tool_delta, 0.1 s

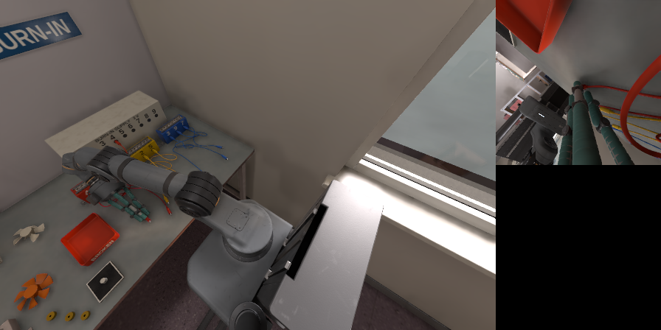R -428 700 241, 65 63 -44, -52 78 35, 24. Base. Camera 727, 0 82 58, 100 0 0

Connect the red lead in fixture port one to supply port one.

R499503504501502501496
